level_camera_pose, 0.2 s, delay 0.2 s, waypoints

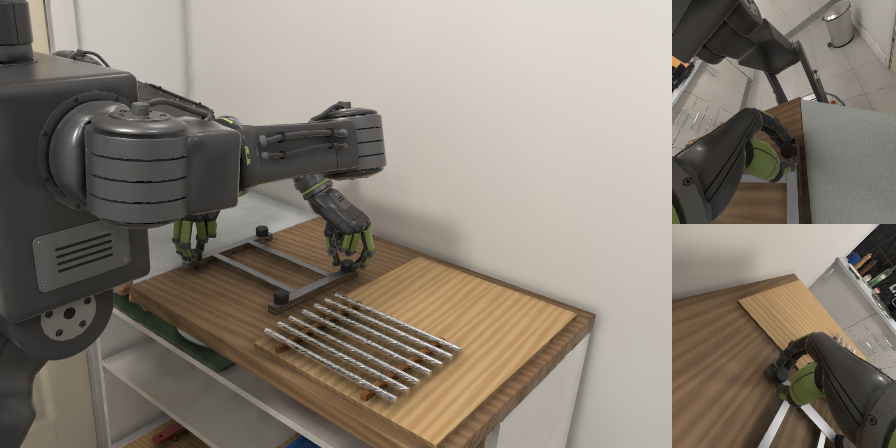R 40 491 1059, 0 100 -1, 91 0 -42, 23, tips 10 28 124, 24 66 125, 7 68 126, -10 43 56, -22 42 51. L -243 491 1081, 0 100 -1, 34 1 94, 23, tips 17 -28 124, 24 -66 125, 6 -66 125, -10 -43 56, -22 -42 51. Base. Camera 524, 1 37 93, 100 -4 0
R510623515500600499591500458023t500500500i500500500m500500500r500500500l500500500 L439623520500600499534501594023t500500500i500500500m500500500r500500500l500500500 B500500500

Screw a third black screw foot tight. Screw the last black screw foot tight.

R510623514500600500598500520033t504495501i500506501m500503500r500498508l500498506 L439623520501600499489501599033t499505500i500496500m500496500r500503508l500502506 B500500501
